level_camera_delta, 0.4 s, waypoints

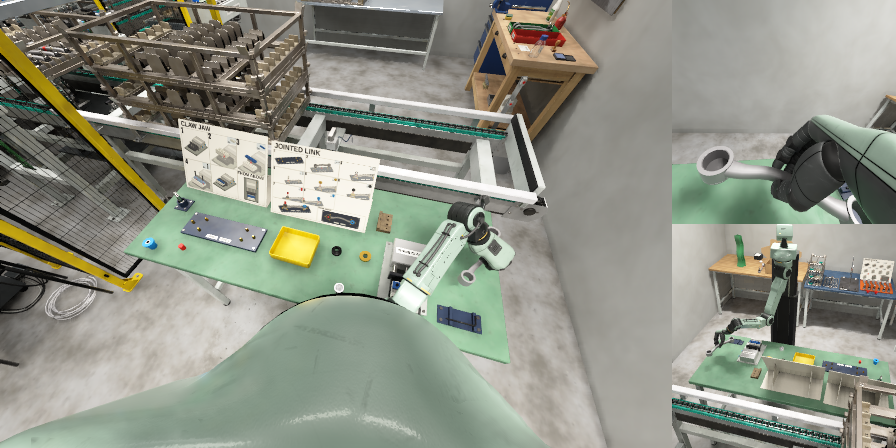R 506 701 360, 26 93 27, 72 0 -70, 12, tips 18 37 148, 31 67 150, 8 69 150, -13 51 68. Base. Camera 1674, 0 82 57, 100 0 0

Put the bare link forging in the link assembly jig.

R466481503500494501488t504517495i498492497m500493497r500500500
